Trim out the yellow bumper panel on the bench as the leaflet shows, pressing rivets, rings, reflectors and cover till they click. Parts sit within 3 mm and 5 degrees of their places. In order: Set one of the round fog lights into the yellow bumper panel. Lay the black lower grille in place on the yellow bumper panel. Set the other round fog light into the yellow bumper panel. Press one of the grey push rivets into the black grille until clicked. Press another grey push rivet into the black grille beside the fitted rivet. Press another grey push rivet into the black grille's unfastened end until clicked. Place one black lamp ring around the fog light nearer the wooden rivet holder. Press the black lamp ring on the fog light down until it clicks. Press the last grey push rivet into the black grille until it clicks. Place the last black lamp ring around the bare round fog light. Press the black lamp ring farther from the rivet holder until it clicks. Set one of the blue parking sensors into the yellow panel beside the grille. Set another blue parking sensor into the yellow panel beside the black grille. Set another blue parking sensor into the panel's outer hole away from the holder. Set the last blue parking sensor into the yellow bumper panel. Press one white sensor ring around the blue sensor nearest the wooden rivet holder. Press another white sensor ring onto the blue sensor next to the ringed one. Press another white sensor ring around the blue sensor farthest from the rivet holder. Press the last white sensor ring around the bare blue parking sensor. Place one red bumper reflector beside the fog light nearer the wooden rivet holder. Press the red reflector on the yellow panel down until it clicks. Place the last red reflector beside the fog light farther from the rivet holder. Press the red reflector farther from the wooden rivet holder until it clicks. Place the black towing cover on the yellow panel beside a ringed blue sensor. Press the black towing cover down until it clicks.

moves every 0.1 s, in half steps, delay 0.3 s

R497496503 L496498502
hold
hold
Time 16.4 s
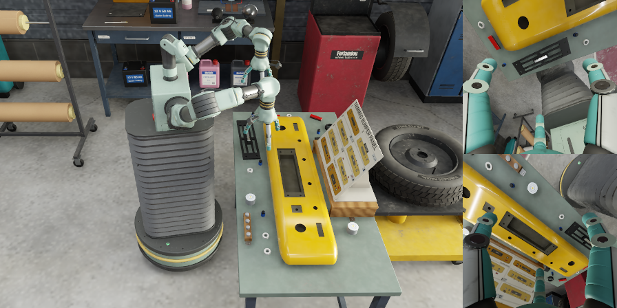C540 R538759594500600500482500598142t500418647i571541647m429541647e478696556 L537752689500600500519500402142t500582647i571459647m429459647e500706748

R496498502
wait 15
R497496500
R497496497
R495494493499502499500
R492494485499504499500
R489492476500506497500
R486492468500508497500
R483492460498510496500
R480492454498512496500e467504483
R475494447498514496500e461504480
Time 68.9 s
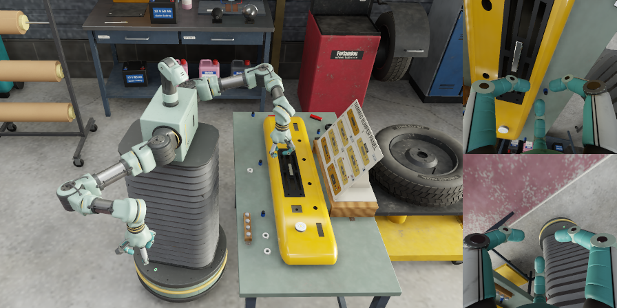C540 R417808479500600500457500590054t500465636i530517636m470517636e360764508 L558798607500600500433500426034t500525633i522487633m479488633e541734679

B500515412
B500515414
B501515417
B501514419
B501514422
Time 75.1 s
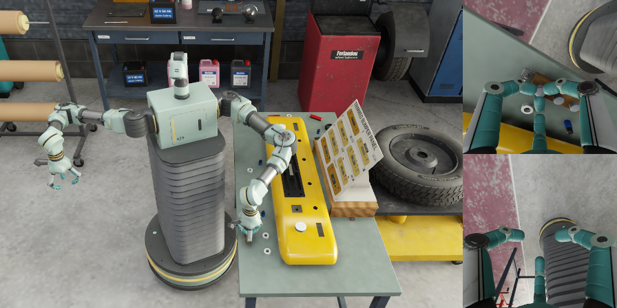C540 R324809568500600500549500587054t500465636i530517636m470517636e315764637 L523835522501600500412501548012t500515632i512493632m489493632e559756579

L501458501
L500454503
L502450504
L503444506
L510440512500498500500
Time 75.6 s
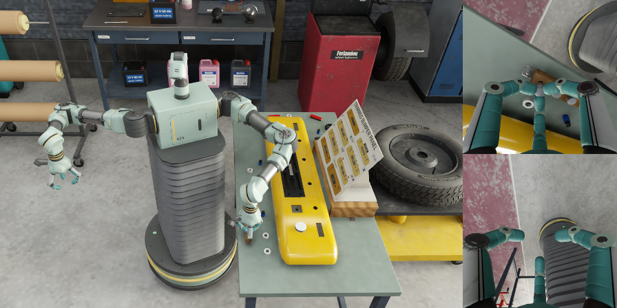C540 R324809568500600500549500587054t500465636i530517636m470517636e315764637 L523830522501600500412501548012t500515632i512493632m489493632e559753579

L534438531500496500500
L563438553500492500500
L594444578500488500500
L616454596500486500500
L629464608500484500500
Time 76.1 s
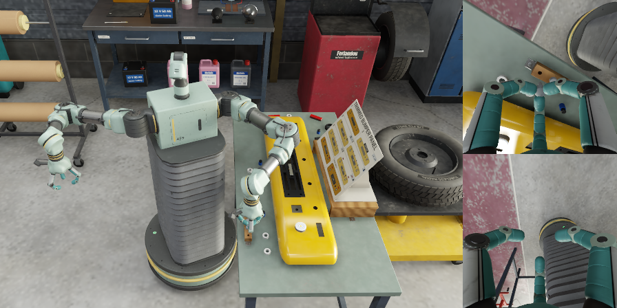C540 R324809568500600500549500587054t500465636i530517636m470517636e315764637 L524820523501600500412501548012t500515632i512493632m489493632e561746581

L635472613501484501500
L635478616501482501500
L637484617501482501500
L637490617500482500500
L637494614500484500500
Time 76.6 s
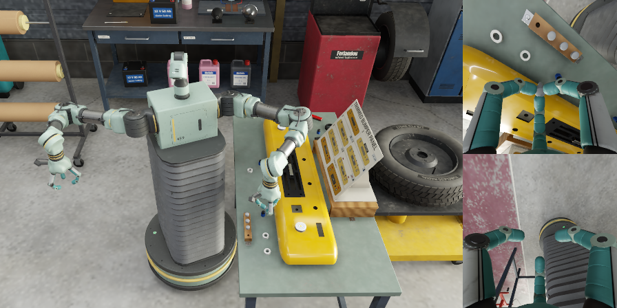C540 R324808568500600500549500587054t500465636i530517636m470517636e315764637 L544812539501600500408501540012t500515632i512493632m489493632e577740601

L625498606500484500500
L610502593500486500500
L585506573501488499500
L563508555501492499500
L540506534
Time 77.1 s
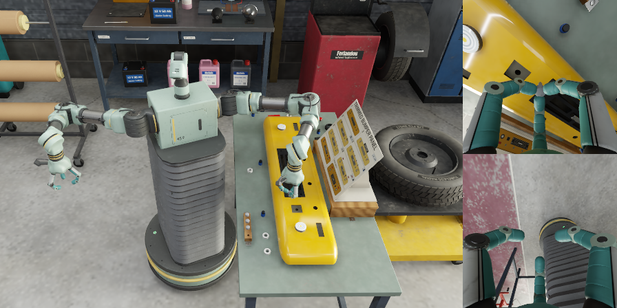C540 R324808568500600500549500587054t500465636i530517636m470517636e315764637 L570810561500600500404500529012t500515632i512493632m489493632e589741628

hold
hold
hold
hold
L499498501
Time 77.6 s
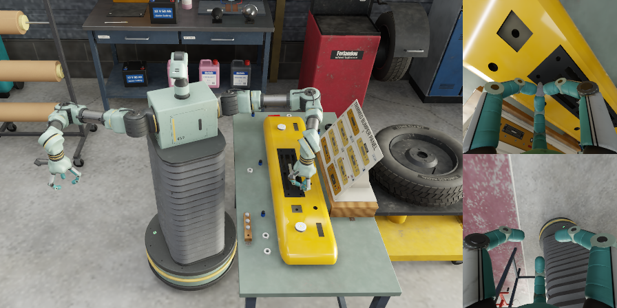C540 R324808568500600500549500587054t500465636i530517636m470517636e315764637 L582812571500600500403500524012t500515632i512493632m489493632e591743640

hold
hold
L497500500
hold
hold
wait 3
